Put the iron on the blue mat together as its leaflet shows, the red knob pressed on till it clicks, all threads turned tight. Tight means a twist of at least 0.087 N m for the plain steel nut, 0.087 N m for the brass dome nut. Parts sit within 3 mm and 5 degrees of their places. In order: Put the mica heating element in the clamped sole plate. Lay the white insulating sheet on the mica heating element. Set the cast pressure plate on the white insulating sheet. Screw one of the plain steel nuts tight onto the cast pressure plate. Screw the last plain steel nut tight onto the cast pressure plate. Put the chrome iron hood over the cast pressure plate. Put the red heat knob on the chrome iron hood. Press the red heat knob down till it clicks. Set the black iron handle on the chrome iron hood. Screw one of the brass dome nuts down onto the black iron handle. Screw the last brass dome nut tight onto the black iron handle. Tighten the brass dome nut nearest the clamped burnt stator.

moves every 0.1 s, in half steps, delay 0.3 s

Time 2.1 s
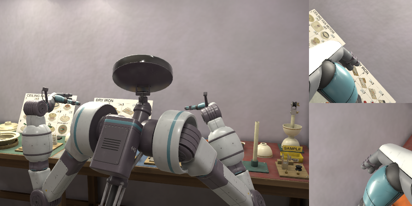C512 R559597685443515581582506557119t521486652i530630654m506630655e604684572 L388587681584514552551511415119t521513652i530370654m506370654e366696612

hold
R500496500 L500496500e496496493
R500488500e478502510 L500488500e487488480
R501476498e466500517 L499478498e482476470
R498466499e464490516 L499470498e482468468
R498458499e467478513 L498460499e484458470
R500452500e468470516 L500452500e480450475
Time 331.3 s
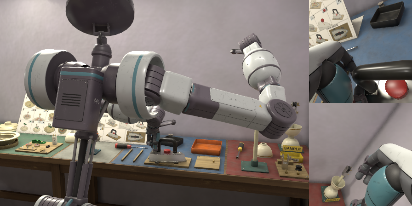C512 R639550660527593526567462564046t522525653i534591655m509591654e610576534 L498656675499600500498500400000t523456633i533433635m509446591e391578676

L498500508499604498500i504527478m500500496e417436498
L495500509499564498500t507468479m500500496e449462497
L495500509499522498500i506528477m500500496e478486498
L496500507499504498500
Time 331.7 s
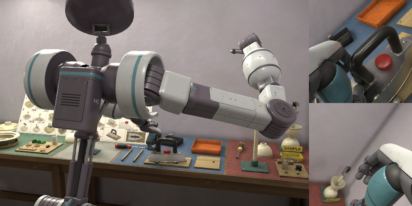C512 R639550659527593526567462564046t522525653i534591655m509591654e610576534 L499656675499600500433499425000t523455634i528432636m509446587e374564677

Lm500500496
hold
L499500502500500500500m500499497
hold
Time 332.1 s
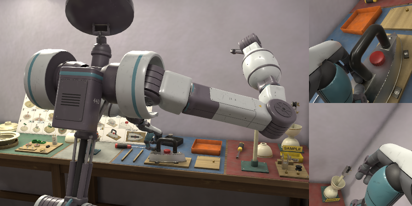C512 R639550660527593526567462564046t522525653i534591655m509591654e610576534 L499656675500600500426500433000t524455634i528432636m509446582e371562676

hold
L498500501t505469478m500499499
L500500500
hold
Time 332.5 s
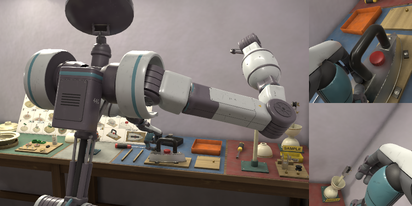C512 R639550660527593526567462564046t522525653i534591655m509591654e610576534 L499656675500600500426500433000t524455634i528432636m509445579e371563677

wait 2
Lt504470479i506527478
L497500503500498500500t502484492i503514491
L496502507500488500500t500501500i500501500
L494502507500452500500i501500500e521530500
L495502503500414500500i501498500e552550501
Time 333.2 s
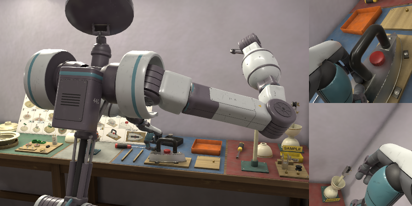C512 R639550660527593526567462564046t522525653i534591655m509591654e610576534 L499656675500600500427500432000t524455635i527432636m509445579e371563677

L499504498502396501500t500501500i500497500
L501500496503392503500t501494497i500505497m500501513e597562495
L502502492501392502500m500501512e605562491
L504500495503398503500m500501509e598560485
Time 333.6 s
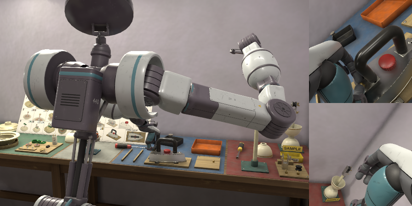C512 R639550660527593526567462564046t522525653i534591655m509591654e610576534 L497656676501600499471499404000t523457635i528430636m509445579e380572676

L503502497503434505500t502493497
L502502499501480504500i501504499m500500499
L501504502501540502500t502495498i501503499
L498504506500586500500e430446517
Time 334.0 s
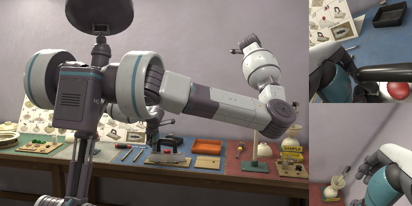C512 R639550660527593526567462564046t522525653i534591655m509591654e610576534 L498656674501600499537499407000t523456634i528433635m509446590e397584674

L496504505500606500500
L498504508500610500500t500498500e400436506
L498504508498612499500t499499500i500501500e404434501
L498504506497604497500t499500500i500499500e419438499
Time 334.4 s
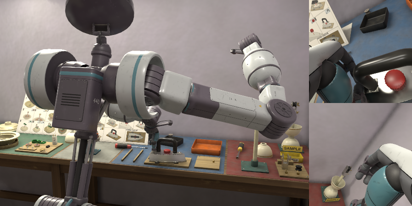C512 R639550660527593526567462564046t522525653i534591655m509591654e610576534 L498656675499600500488500401000t525454633i528434634m509446589e386575676

L496504505497564497500t499500500
L496504505499514498500t500501500i500498500
L498504499499458498500t500502500e516530496
L499502496499414498500t500504500i500496501e551554498
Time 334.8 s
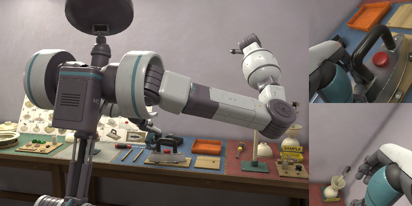C512 R639550660527593526567462564046t522525653i534591655m509591654e610576534 L498656675499600500428499431000t524455633i528433634m509446589e372563677

L500502494501396498500t500506500i499493501m500500501e580562499
L502502494502392501500t500498500i499500501m500500504
L502500494503392503500t500494500i499504501e603566491
L500502494501398504500i500504500
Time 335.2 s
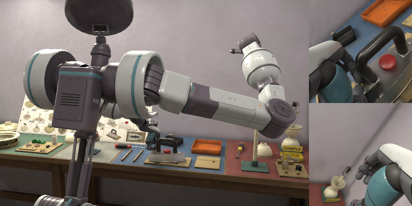C512 R639550660527593526567462564046t522525653i534591655m509591654e610576534 L498656675501600498471499404000t524458633i528430635m509446589e380572676

L501500496503434505500t501500500i500505500e566540488
L502502501503480503500t502491496i501507496m500500498
L501502504501538502500t504481489i504517488m500500496
L499502504499586502500t505470481i506525479e431444515
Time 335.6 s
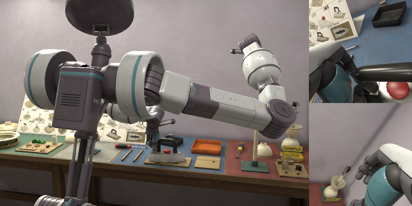C512 R639550660527593526567462564046t522525653i534591655m509591654e610576534 L498656674501600500538499407000t523456634i527432636m509446593e396584674

L498502506500608500500t506469480i507526478m500500496e408430514
L498502506498612499500t504476486i505521485
L498502506498610499500t501492496i501508496m500500501e404438501
L498502508499602498500t500501500i500499500
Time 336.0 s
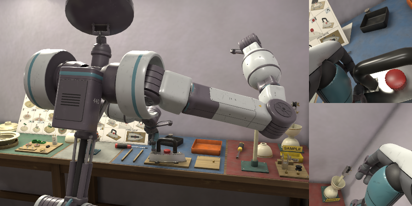C512 R639550660527593526567462564046t522525653i534591655m509591654e610576534 L498656675499600500477500403000t523456633i527432636m509446588e386575676

L498502506499564498500e452460498
L496502505499514498500t499502500i500498500
L500500500499458498500i500498500e517526499
L499500496501414498500t500504500i499495500m500500501e552552501
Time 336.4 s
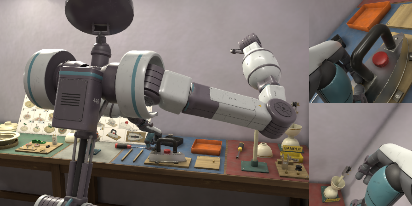C512 R639550660527593526567462564046t522525653i534591655m509591654e610576533 L498656676499600500428499431000t524456633i527432636m509446590e371563676

L500500494502396501500i499494500m500500502
L502500494502392501500t501496500i500503500m499500503e595564497
L502498494501392502500t501493500
L502500494501400502500e596560485
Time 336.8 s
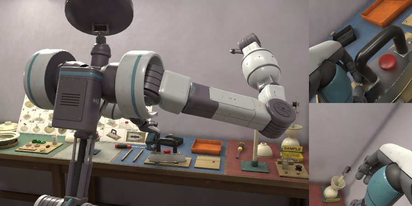C512 R639550660527593526567462564046t522525653i534591655m509591654e610576534 L498656675501600499481499402003t523460633i527426636m509446591e380573676

L501502496503434505500t501499499
L502500501503480505500t501496498i501503498m500500499
L501502504501538502500t501496497i501504497m500500497
L498502506500586500500t501495498e428442516
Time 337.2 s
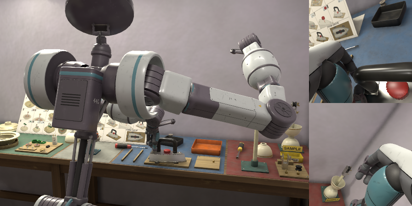C512 R639550660527593526567462564046t522525653i534591655m509591654e610576534 L498656674501600499537499407000t523456634i527431636m508446593e397584673

L498500506500608500500t501494498i501505498m500500497
L498500506500612500500t501493498i501505498e400434508
L498500506499610498500t501492497e403434503
L500500506497602497500i501506497m500500499
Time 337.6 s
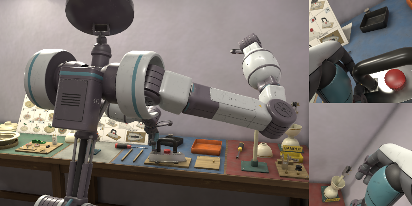C512 R639550660527593526567462564046t522525653i534591655m509591654e610576534 L498656675499600500477500403000t524457634i528432635m508446589e386575676

L498500506497566497500t501491496
Lt500491496i501507496m500500499
L499500504499504498500
hold
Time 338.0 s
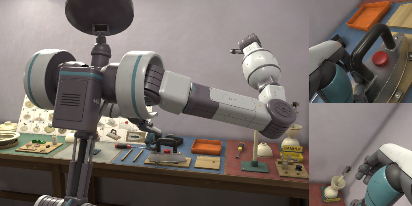C512 R639550660527593526567462564046t522525653i534591655m509591654e610576534 L498656675499600500427499431000t525456634i528432636m508446588e371564676

Lt500492496m500500499
L499500502501498498500t500497499i500502499m500500499
L499500502500488500500t500501500i500499500m500500501e506502500
L498502501498452499500m500500501
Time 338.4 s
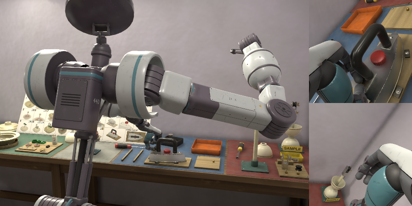C512 R639550660527593526567462564046t522525653i534591655m509591654e610576534 L498656675500600500426500433000t525456634i528432636m508446588e370564676

L499502498500414500500t500502500i500498500e556550502
L500504494500396500500t500502500i500498500
L504500495501392502500t499500500i500502500m500500505e599562498
L502500494501392502500t500497499i500503499m500500504e607560492
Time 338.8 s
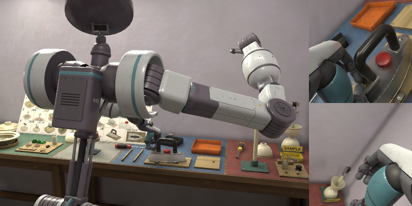C512 R639550660527593526567462564046t522525653i534591655m509591654e610576534 L498656675501600499462499408000t524456633i528431636m508446588e375569676

L502502492503400505500t500495498i500504498m500500502
L502502494503434505500m500500499
L501500498503480503500t501496499m500500498
L499502502501540502500e476468510
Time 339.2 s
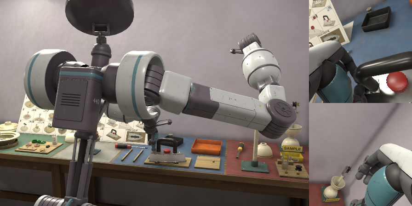C512 R639550660527593526567462564046t522525653i534591655m509591654e610576534 L498656675501600499528498404000t524456633i528433635m508446592e394583674

L498502506499586502500i500501500
L498502506500606500500m500500499e406432514
L498504508498610499500
L498504508498612499500t500499500i500498500m501500500e401434502
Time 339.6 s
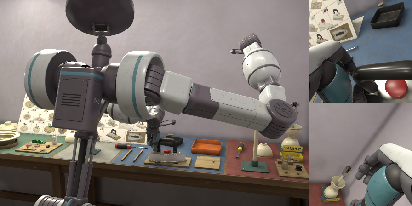C512 R639550660527593526567462564046t522525653i534591655m509591654e610576534 L498656675499600500498500400000t524454632i528434634m508446590e391579675

L498504506497604497500t499502501i499494501m500500502e419436499
L498502506497564497500t499504501i499491501m500500503
L499500504497514495500t500505501
L501502498499458498500i499496501
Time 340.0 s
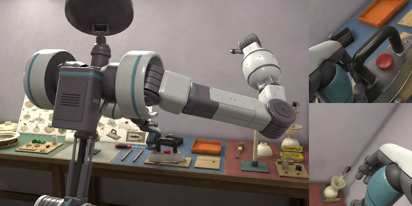C512 R639550660527593526567462564046t522525653i534591655m509591654e610576534 L498656675498600501430499429000t524455632i527430634m509446591e373565676

L499500496500414500500e554554499
L502500494500396500500e581558501
L502498494502392501500t499497500i500502500e595558497
L502500494503392503500t500494500i501505500
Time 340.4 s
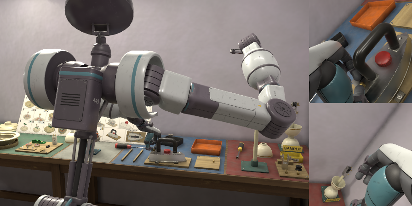C512 R639550660527593526567462564046t522525653i534591655m509591654e610576534 L498656675500600499453499412003t524459633i526425635m509446592e375570676

L502498494503400503500i501505500e598560485
L502502494501434502500t501500500i500505500e567530493
L502500501501480502500t500502500i500505500
L501500504501540502500i500505500e480462513
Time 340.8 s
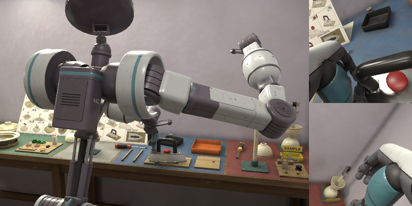C512 R639550660527593526567462564046t522525653i534591655m509591654e610576534 L498656674502600499534499406000t524455633i527429636m509446592e394583674

L498500506501586502500t501496499i501504498m500500499
L496500505500606500500m500500498e411430513
L497502503498610499500t500496499
L498502506498612499500t499500500i500501500m500500501e404436501
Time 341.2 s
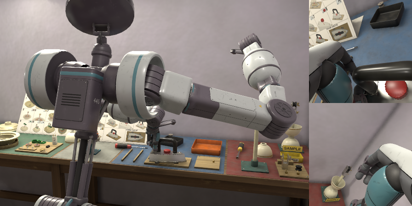C512 R639550660527593526567462564046t522525653i534591655m509591654e610576534 L498656675500600500508500400000t524457633i527433636m509446592e391577676

L500502506499604498500t499502500i499499501
L501500504497564495500t499503500i499498502e452462498
L500502500497514497500t500503500
L499502498498456499500i500497501
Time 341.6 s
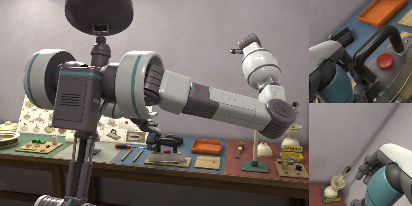C512 R639550660527593526567462564046t522525653i534591655m509591654e610576534 L498656676498600501434500425000t524456633i528433635m509446592e373563677

L499500496501414498500t500504500i499496500e551554498
L499500496502396499500i499493499e578558498
L501498496502392501500t500496500i500503499e595560497
L502502494501392502500t500493501i501506500e603564491
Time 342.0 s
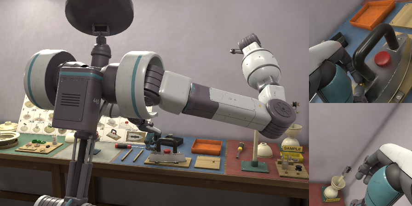C512 R639550660527593526567462564046t522525653i534591655m509591654e610576534 L498656675500600499453499412001t524459633i527430636m509446593e376568677

L502502494501398504500i500505500
L503498497503434505500t501500500i500504500
L501500498503480503500t502492495i501507495m500500499
L499500502502540501500t504481489i504518488m500500496e476468512
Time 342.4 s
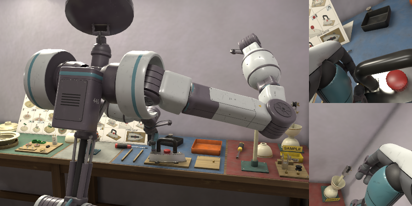C512 R639550660527593526567462564046t522525653i534591655m509591654e610576534 L498656675501600499529498404000t523457634i527432636m509446593e394581674

L499500504500586500500t505471481i507526478
L500500506500606500500t505470481i507527478m500500496e411432513
L500500506500610500500t505469480i507529477m500500496
L500500506498612499500m500500496e406434501
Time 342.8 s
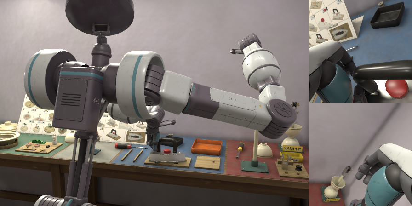C512 R639550660527593526567462564046t522525653i534591655m509591654e610576534 L498656675500600500508500400000t524457633i527432636m509446589e391578676

L500500506498604499500m500500496
L500498506499564498500m500500496
L499498504499524498500
L499500504501504498500t502470480m500500496
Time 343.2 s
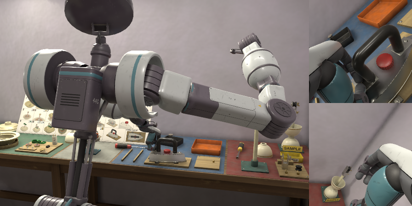C512 R639550660527593526567462564046t522525653i534591655m509591654e610576534 L498656675499600500429499429000t527455634i527432637m509446584e373564677

hold
hold
L499500504500498500500t500477486i505523483m500499499
L499500504500496500500t500492496i502509495m500500501e506494502
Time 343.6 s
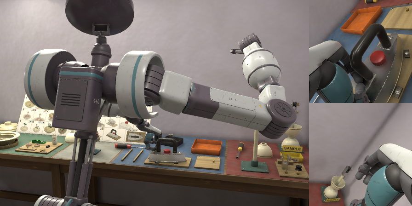C512 R639550660527593526567462564046t522525653i534591655m509591654e610576534 L498656675500600500426500433000t527455634i527432637m509446580e370563676

L499500504500494500500t500501500i500499500e506494502
L499500504500488500500e506504500
L499500502500458500500t500501500
L498502499500426500500t500501500i500498500e548546502
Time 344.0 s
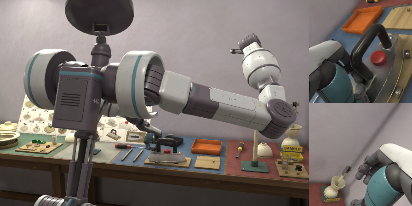C512 R639550660527593526567462564046t522525653i534591655m509591654e610576534 L498656675500600500428500431000t527456634i528432637m509445580e371562677

L499502496499412502500t500503500i499496500
L502500494501408502500t499507500i499493499m500500504e582552499
L502500494501408502500t498507500m500500507
L502500494501414502500t497497500i500505499m500500511e584550491
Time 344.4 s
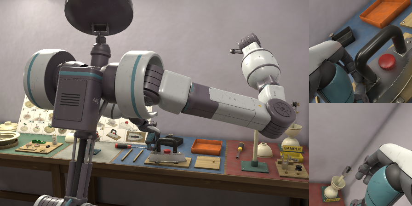C512 R639550660527593526567462564046t522525653i534591655m509591654e610576534 L498656675501600499474499404000t527458634i527429637m509446581e379570676

L500504494501444502500t498494500i501506500
L501504498501476502500
L499502502501494502500t500495499i501505499
L500500500501502502500t500498498i500503498
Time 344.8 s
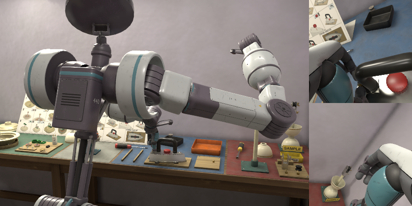C512 R639550660527593526567462564046t522525653i534591655m509591654e610576534 L498656674501600499522499402001t524459634i527429636m509446591e393580675

Lt501497498i501503498m500500499
L500502500t501496498i501504498m500500498
Li501505498m500500497
Lt501495498
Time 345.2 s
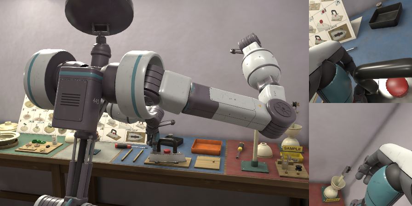C512 R639550660527593526567462564046t522525653i534591655m509591654e610576534 L498656675500600500524500403000t524457633i527432635m509446592e394580675

Lt501494498i501506497m500500498
hold
Lt501493497i501507496m500500498
hold
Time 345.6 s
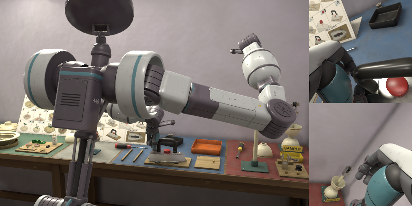C512 R639550660527593526567462564046t522525653i534591655m509591654e610576534 L498656675500600500523500403000t524456633i528432636m509446589e394580675

Lt501492497i501508496
hold
Lt501491496i502509495
hold
Lt501490495i502510494m500500499
hold
Lt501489495i502511494
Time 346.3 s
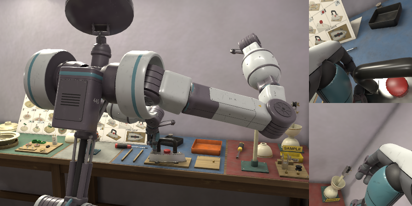C512 R639550660527593526567462564046t522525653i534591655m509591654e610576534 L498656675500600500523500403000t524456633i528432636m509446587e394580675

hold
Lt502488494i503512493m500500499
hold
Lt501486493i501513492
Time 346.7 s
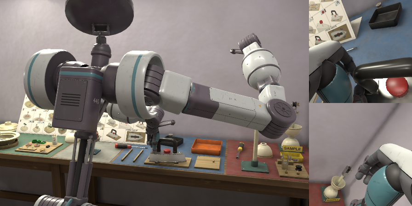C512 R639550660527593526567462564046t522525653i534591655m509591654e610576534 L498656675500600500523500403000t524456633i528432636m509446587e394580675

hold
Lt502485493i497513492m500500499
hold
Lt503484492i497514491
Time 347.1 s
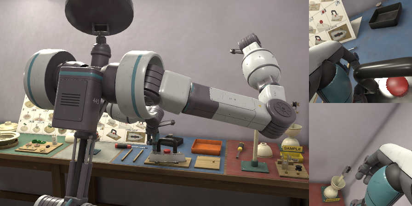C512 R639550660527593526567462564046t522525653i534591655m509591654e610576534 L498656674500600500523500403000t523456633i533434635m509446586e394580675

hold
Lt504483491i499516489m500500499
hold
Lt506482490i502517488
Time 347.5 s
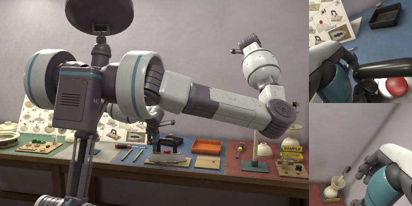C512 R639550660527593526567462564046t522525653i534591655m509591654e610576534 L498656675500600500523500403000t522456634i530433636m509446585e395580675

hold
Lt506480489i503519487m500500499
L498502501500502500500
L498504499500514500500
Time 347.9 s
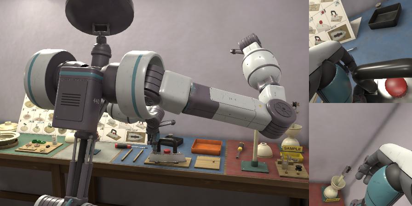C512 R639550660527593526567462564046t522525653i534591655m509591654e610576534 L498656675500600500523500403000t524456634i527432636m509446584e395580675

L498504499500526500500
L498504501500530500500t504478488i505520486e473478507
L498504501500530500500
L498504501500532500500t504477487i505521485m500499499
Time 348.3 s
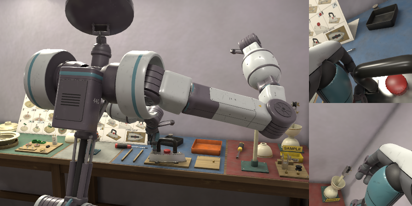C512 R639550660527593526567462564046t522525653i534591655m509591654e610576534 L498656675500600500514500401000t524456634i527432636m509446583e392579675

L498504501500530500500
L498504501498518499500t504476487i505522484
hold
hold
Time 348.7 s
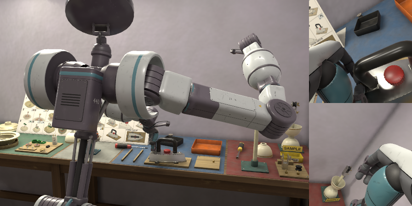C512 R639550660527593526567462564046t522525653i534591655m509591654e610576534 L498656675500600500490500401000t524456634i527432636m509445582e387575676

L498504501501514498500t504475486i505523483m500500499
L498504501501526498500e477482501
L498504501500530500500t505474485i506524482
L497504503500532500500
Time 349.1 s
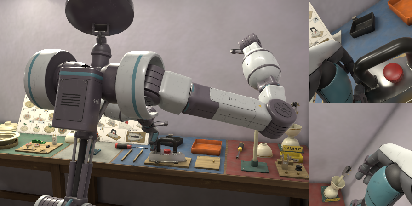C512 R639550660527593526567462564046t522525653i534591655m509591654e610576534 L498656675500600500482500402000t524456634i528432636m509445582e384574676

L497504503500532500500t505473484i506525481m500500499
L497504503500530500500
L497504503500518500500t505472483i506526480m500500499
hold
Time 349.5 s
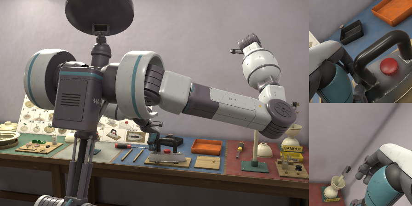C512 R639550660527593526567462564046t522525653i534591655m509591654e610576534 L498656675500600500460500408000t524456634i527432636m509445581e379570677

Lt505472482i507527479m500500499
hold
L498504501500502500500t505471482i506527478e496494501
L497504503500514500500e487488500
